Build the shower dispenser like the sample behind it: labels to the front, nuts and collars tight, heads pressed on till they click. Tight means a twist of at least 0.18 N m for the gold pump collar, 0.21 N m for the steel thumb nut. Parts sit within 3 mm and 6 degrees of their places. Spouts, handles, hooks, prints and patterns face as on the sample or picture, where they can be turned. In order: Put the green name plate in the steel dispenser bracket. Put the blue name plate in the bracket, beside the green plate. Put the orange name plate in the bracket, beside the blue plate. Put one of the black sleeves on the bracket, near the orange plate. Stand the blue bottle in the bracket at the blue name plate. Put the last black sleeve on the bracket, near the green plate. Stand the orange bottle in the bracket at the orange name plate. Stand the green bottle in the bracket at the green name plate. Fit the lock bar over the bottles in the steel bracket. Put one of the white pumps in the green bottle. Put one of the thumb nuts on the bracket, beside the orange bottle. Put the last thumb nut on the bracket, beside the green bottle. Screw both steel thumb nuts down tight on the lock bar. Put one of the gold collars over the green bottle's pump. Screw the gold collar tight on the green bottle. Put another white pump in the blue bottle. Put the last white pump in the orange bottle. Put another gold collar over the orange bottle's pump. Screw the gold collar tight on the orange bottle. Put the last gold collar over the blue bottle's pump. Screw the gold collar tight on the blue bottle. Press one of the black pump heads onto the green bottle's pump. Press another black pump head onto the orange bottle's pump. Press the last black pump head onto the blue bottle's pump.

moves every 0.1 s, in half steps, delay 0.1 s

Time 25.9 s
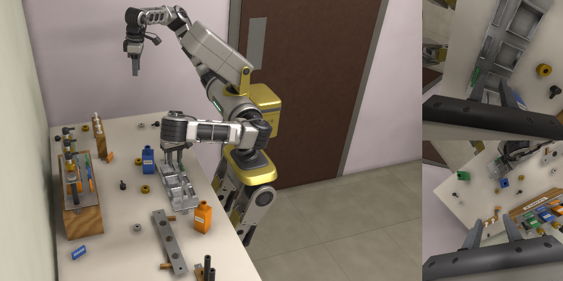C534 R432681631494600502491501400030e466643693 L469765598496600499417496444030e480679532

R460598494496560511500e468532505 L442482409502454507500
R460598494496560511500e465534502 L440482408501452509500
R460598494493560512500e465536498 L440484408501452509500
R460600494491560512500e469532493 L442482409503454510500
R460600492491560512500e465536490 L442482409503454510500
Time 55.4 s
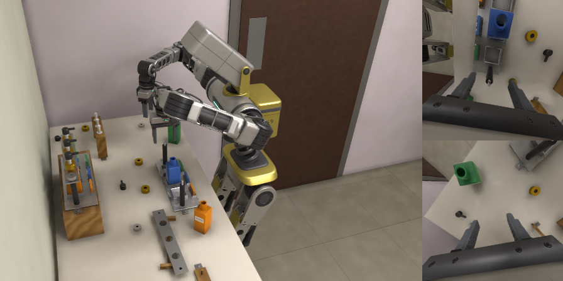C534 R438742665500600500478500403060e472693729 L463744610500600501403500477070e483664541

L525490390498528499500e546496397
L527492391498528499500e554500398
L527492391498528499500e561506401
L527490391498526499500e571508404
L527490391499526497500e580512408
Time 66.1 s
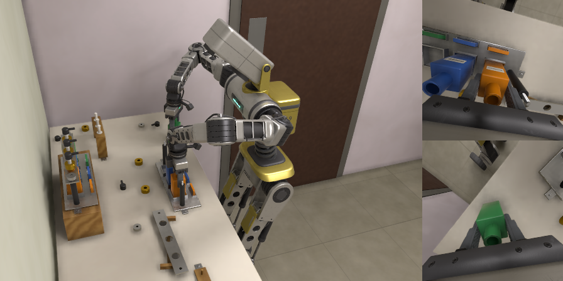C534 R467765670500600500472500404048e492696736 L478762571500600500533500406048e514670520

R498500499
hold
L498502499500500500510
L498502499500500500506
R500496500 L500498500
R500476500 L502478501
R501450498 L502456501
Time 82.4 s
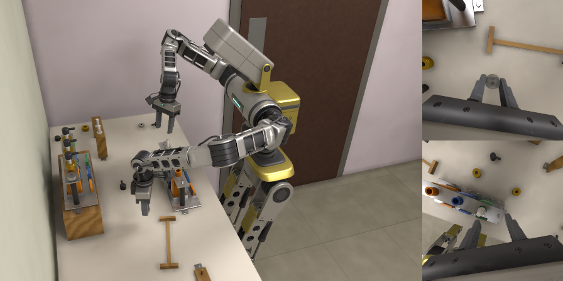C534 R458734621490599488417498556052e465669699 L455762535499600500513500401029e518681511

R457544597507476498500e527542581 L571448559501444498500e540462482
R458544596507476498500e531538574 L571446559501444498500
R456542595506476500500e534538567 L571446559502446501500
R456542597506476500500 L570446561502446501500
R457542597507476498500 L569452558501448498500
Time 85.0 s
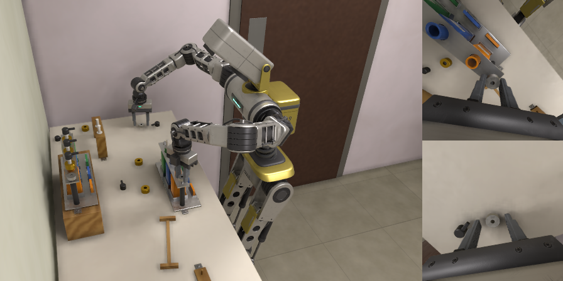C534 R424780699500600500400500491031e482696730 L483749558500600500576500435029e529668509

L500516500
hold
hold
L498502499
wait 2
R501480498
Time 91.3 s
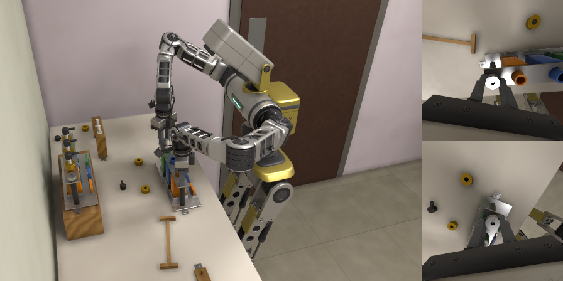C534 R460751621500600500572500570028e463667688 L483751558501600500518500598029e529681504

R501502498500552500500 L498500499502558501500
R500500500500500500500 L500500500500504500500
R500500500500448500500 L500502500500450500500
R500500500500410500500 L500500500500412500500
R500500500500392500500e496514505 L500500500500394500500e499492502
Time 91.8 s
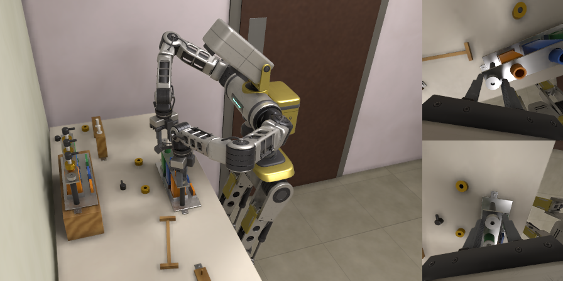C534 R460751621500600500562500578040e462668688 L483751558500600501509499600040e529681504

R500500500500390500500 L500500500500392500500
R500500500500390500500 L500500500500392500500
R500500500500390500500 L500500500500392500500e499490504
R500500500500390500500 L500500500500392500500
R500500500500390500500e498510506 L500500500500392500500e499488504
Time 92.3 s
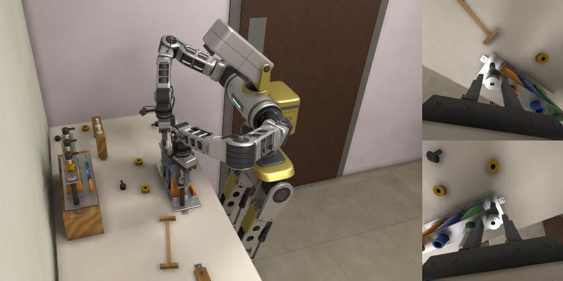C534 R461751621500600500466500594040e461673689 L483751558500600500421500562040e529678505

R499500502500390500500 L500500500501392498500
R500500500498390499500 L500500500501392498500
R500500500498390499500 L500500500500392500500e501488503
R500500500499390502500 L500500500500392500500
R500500500499390502500e499506504 L502500501500392500500
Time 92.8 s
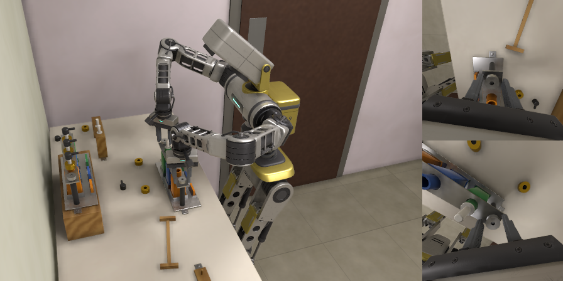C534 R460751621500600499402500521040e460676691 L483751558500600500406500467040e529676506

R500502500500390500500 L500500500500392500500
R500500500500390500500 L500500500500392500500e497486508
R500500500500390500500 L500500500501392498500
R500500500500388500500e499506502 L500500500500392500500e501484504
R498500499500388500500 L500500500500392500500
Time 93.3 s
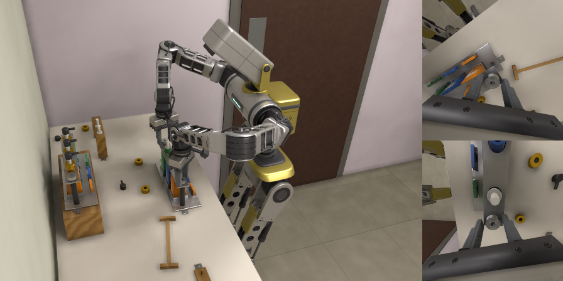C534 R460751621500600500431500427040e460679691 L483751558500600500477500403040e529673507

R500500500500390500500 L500500500500392500500
R500500500500390500500 L500500500500392500500e500486506
R500500500500390500500 L500500500500392500500
R500500500500398500478e499504502 L500500500500400500478e500484506
R500500500500442500500 L500500500500444500500
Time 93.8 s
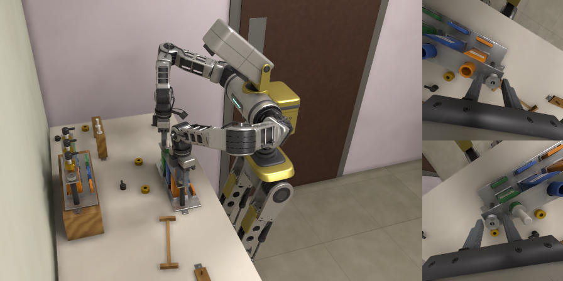C534 R460751621500600500524500403029e459681692 L483751558500600500568500426034e528669509

R501500498500498500500 L500500500500498500500
R501500498500552500500 L500500500502552501500
R501500498500590500500 L500500500500588500500
R501500498500608500500e503488499 L500500500500604500500e499510496
R501500498500612500500 L500500500500608500500
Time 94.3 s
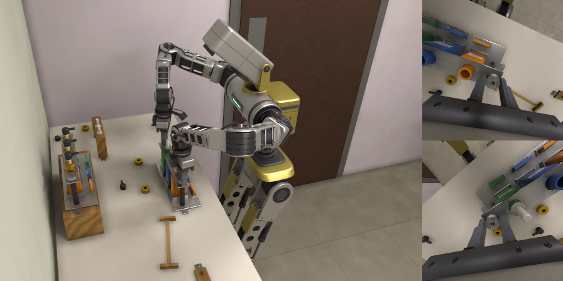C534 R460751621500600500476500403028e459680692 L483751558500600500526500404029e528671508

R501500498500610500500 L500500500500608500500
R501500498500610500500e503490499 L500500500500608500500e500514494
R501500498500610500500 L500500500500608500500
R501500498500610500500 L501500498500608500500e501508496
R501500498500610500500 L501500498500608500500
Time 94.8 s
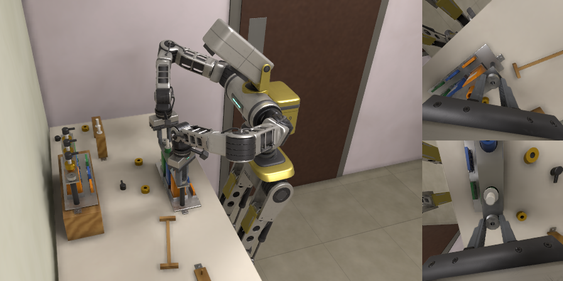C534 R460751621500600500405500470028e460677691 L483751558500600500433500426029e528674506

R501500498500612500500e503486497 L499500497500608500500
R501500498500612500500 L499500497500608500500e498508499
R501500498500610500500 L499500497500608500500
R501500498501610498500 L499500497500608500500
R501500498501610498500e504486495 L499500497500608500500e499508497
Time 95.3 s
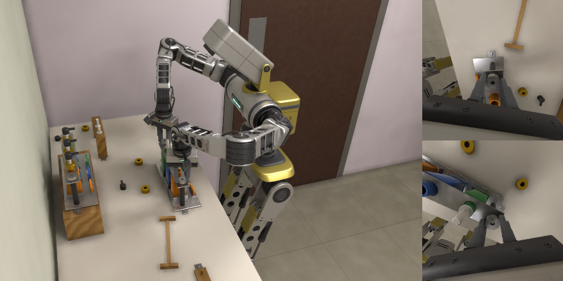C534 R460751621500600500424500565028e460675690 L483751558500600500401500516029e529677505

R501500498500610500500 L499500497500608500500
R501500498500610500500 L497500497500608500500
R501500498500610500500 L497500497500608500500e501506498
R501500498500610500500e505482498 L497500497500608500500
R501500498498610499500 L497500497499608502500
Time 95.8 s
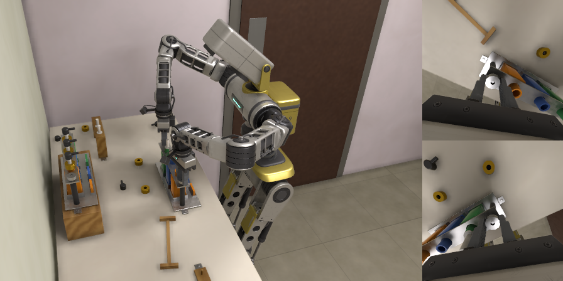C534 R460751621500600500516500599028e461671689 L483751558501600500460500592029e529679505

R501500498500612500500 L496500499499608502500
R501500498500612500500e505480491 L496500499499608502500e501504498
R501500498498602499500 L496500499502602501500
R501500498498564499500 L496500499500564500500
R501500498500524500500 L496500499499524502500
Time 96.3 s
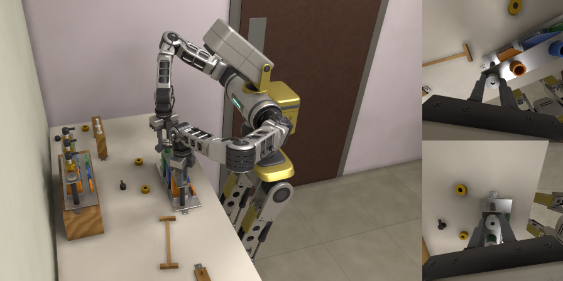C534 R460751621500600500587500550028e463667687 L483751558501600500544500590029e529681504

hold
R501500498498500499500
hold
hold
L500500500500500500500
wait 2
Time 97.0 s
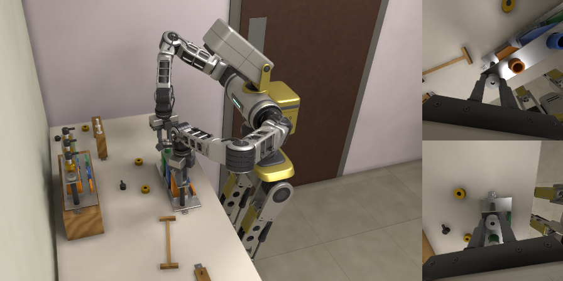C534 R460751621500600500588500548028e463667687 L483751558501600500547500588029e529681504

hold
R501500498500492500511 L498500499500492500511
R501500498500478500500 L496500499500476500500
R501500498500442500500 L496500499499442502500
R498500499500408500500 L496500499499410502500
R498500499498392499500 L496500499500394500500e499490504
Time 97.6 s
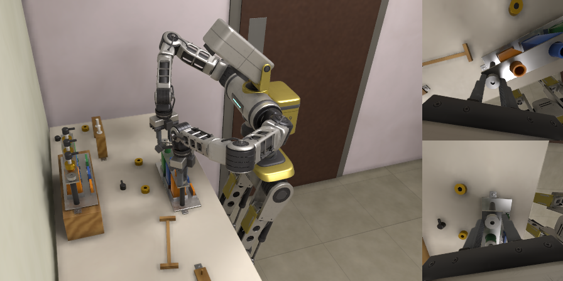C534 R461751621500600500570500571039e462669688 L483751558501600500519500598029e529681504

R498500499498390499500 L496500499500390500500
R499500502500390500500e496512505 L500500500499392502500
R500500500499390502500 L500500500500392500500
R500500500499390502500 L500500500500392500500e499490504
R500500500500390500500 L500500500500392500500
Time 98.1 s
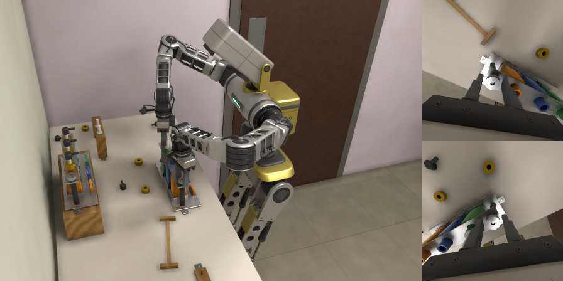C534 R460751621500600499476501597039e461673690 L483751558500600500428500569040e529679505

R500500500500390500500 L500498500500392500500
R500500500500390500500e499508504 L500500500500392500500e499488504
R500500500500390500500 L500500500500392500500
R500500500500390500500 L502500501500392500500
R500500500499390502500 L500500500500392500500e499490504
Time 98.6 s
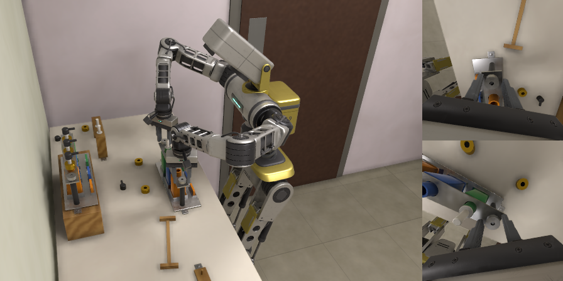C534 R460751621500600500405501531039e460676691 L483751558500600500403500477040e529677505

R500500500499390502500 L500500500500392500500
R500500500500388500500e499506502 L500500500500392500500e498486506
R500502500500388500500 L500500500500392500500
R500500500500390500500 L500500500502392501500
R500500500500390500500 L500500500502392501500e500488506
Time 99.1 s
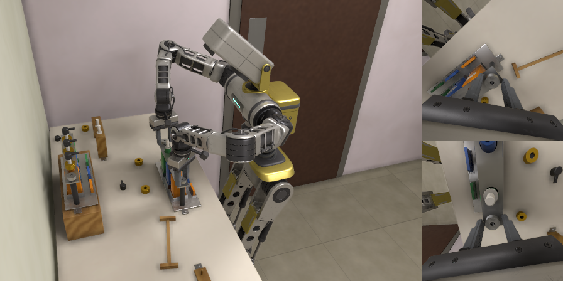C534 R460751621500600500425500434039e459679691 L483751558500600500467500406040e529674506

R500500500500390500500 L500500500501392498500
R500500500500390500500e499504502 L500500500501392498500
R500500500500390500500 L500500500500392500500
R500500500500398500478 L500500500500400500478e500484506
R500500500500442500500 L500500500500444500500
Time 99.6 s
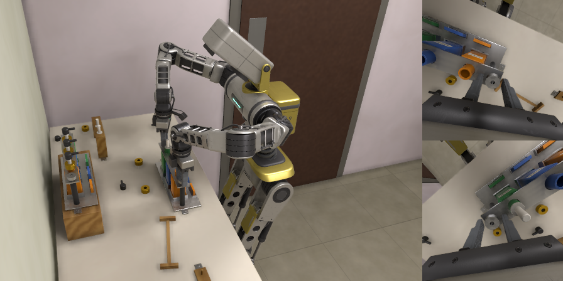C534 R460751621500600500516500401039e459681692 L483751558500600500561500421040e528670508

R500500500500498500500 L500500500500498500500
R501500498500552500500 L500500500500552500500
R501500498500590500500e501490496 L500500500500588500500
R501500498500608500500 L500500500500604500500
R501500498500612500500 L500500500500608500500e499510496
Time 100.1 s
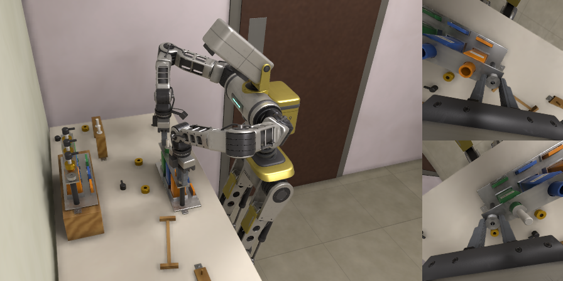C534 R460751621500600500486500401028e459680692 L483751558500600500536500407028e528673507

R501500498500612500500 L500500500500610500500
R501500498500610500500 L500500500500608500500
R501500498500610500500e503488497 L501500498500608500500e501508496
R501500498500610500500 L501500498500608500500
R501500498500610500500 L499500497500608500500
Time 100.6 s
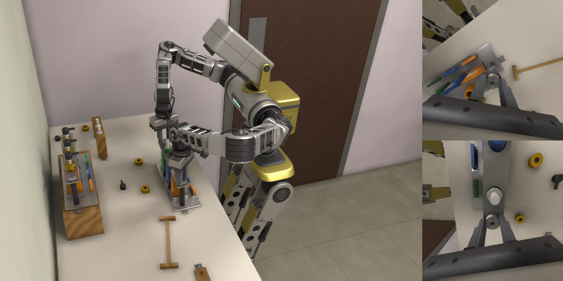C534 R460751621500600500408500460028e460678691 L483751558500600500441500420028e528675506

R501500498500612500500e503486497 L499500497500608500500e501508496
R501500498500612500500 L499500497500608500500
R501500498500610500500 L499500497500608500500
R501500498498610499500e503488497 L499500497500608500500e501506496
R501500498498610499500 L497500497500608500500
